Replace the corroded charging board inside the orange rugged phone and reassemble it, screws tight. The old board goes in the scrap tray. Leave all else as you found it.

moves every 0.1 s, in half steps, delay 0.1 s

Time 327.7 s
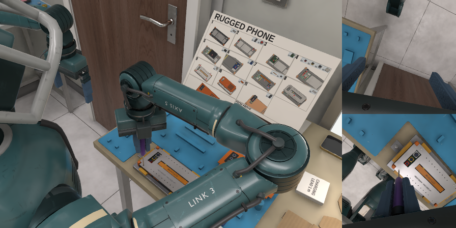C542 R487641369500600500597500525014e542583318 L435630413500600499415501553110e364581434

R500498500498486501500
R500496500500486500500
R500496500500452500500
R500498500500416500500
R500504500499422498500
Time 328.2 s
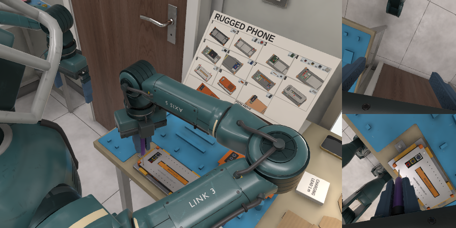C542 R487640369500600500588500548014e542584318 L435630413500600498415501553110e364581434

R500508500500456500500
R500506500500520500500
R502504499500570500500e496484495
R502494499
R499486498500508500500
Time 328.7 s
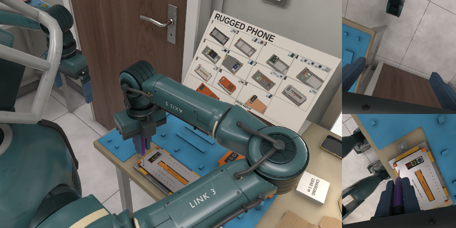C542 R487640369500600500588500547014e542585318 L435631413500600498415501553110e364581434

R500486500500490500500
R500494500
R500498500
hold
R502500503500498500500
R515500517500488500500
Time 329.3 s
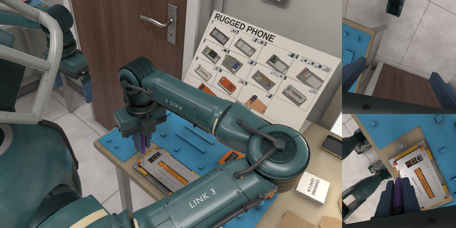C542 R487638369500600500587500550014e542583318 L435630413500600499415501553110e364581434

R528498532500476500500
R535498541500470500500
R536498543500468500500
R537500540500468500500
R534500537500464500500
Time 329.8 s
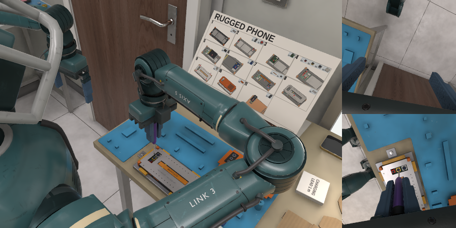C542 R495638378500600500573501569014e542586320 L435630413500600499415501553110e364581434

R520500525502436499500
R507500510502404499500
R500500500500388500500e503510500
R499498498500388500500
R502500499500386500500
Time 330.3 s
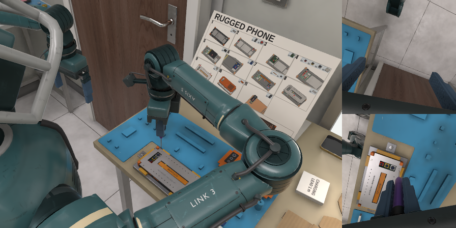C542 R499638382500600500518500598014e542590321 L435630413500600499415501553110e364581434

R502500499499386498500
R500500500499384498500
R499500498500384500500
R500500500500386500500
R500502500500386500500e500508503
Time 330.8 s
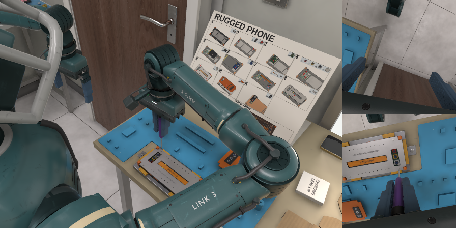C542 R499638382500600500417500556014e543594322 L435630413500600498415501553110e364581434

R500502500499386498500
R500502500499394498500
R499502498500434500500
R500500500500474500500
hold
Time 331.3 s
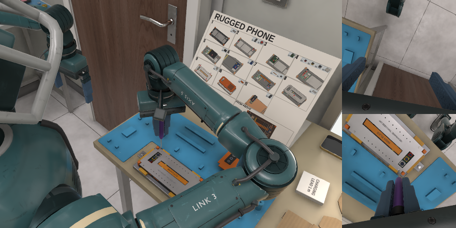C542 R499638382500600500402500478014e543597323 L435630413500600498415501553110e364581434

R500500500
hold
R500506500500498500500
R503512500
R502514499
R500510500
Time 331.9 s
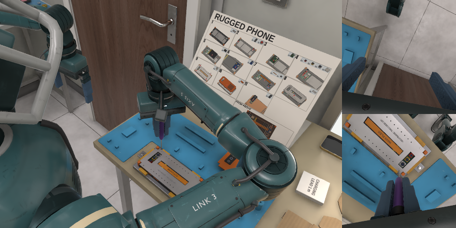C542 R499640382500600499403500477014e543597323 L435630413500600498415501553110e364581434

hold
hold
hold
hold
R500506500501546502500
R500506500501592502500
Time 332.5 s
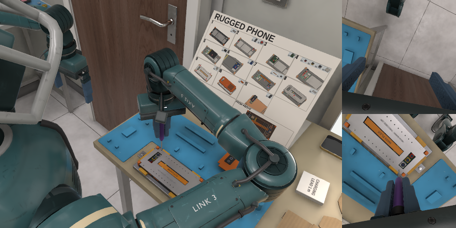C542 R499640382501600500403500477014e543598323 L435630413500600499415501553110e364581434

R501506502498614501500
R501506502498616501500e499486498
R500506500500616500500
R500506500502618499500
R500506500500616500500
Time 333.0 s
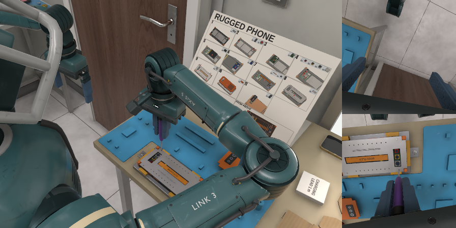C542 R499640382500600499424500565014e543595322 L435630413500600499415501553110e364581434

R501506502501614502500
R500506500501616502500
R500506500500616500500e499484496
R500506500500616500500
R501506502500616500500
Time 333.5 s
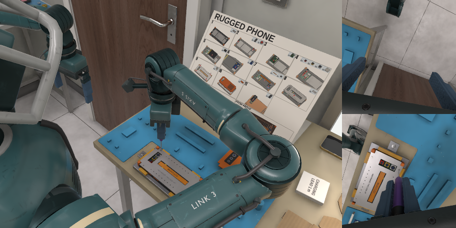C542 R499640382500600500507500600014e543592321 L435630413500600499415501553110e364581434

R501506502500616500500
R501506502502618499500
R500506500502616499500
R501506502502616499500e496480495
R501506502500616500500
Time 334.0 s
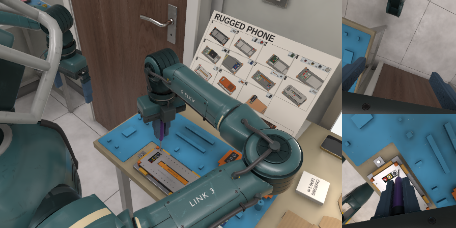C542 R499640382500600500594500534014e542588321 L435630413500600499415501553110e364581434

R501506502500616500500
R503506500500614500500
R502506499500614500500
R502506499499616498500
R500506500499616498500e492474499
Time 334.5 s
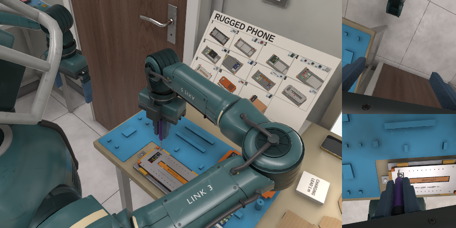C542 R499640382499600500577501436014e541584320 L435630413500600499415501553110e364581434

R500506500499616498500
R502506499500616500500
R502506499498614501500
R502504499498604501500
R500494500500556500500
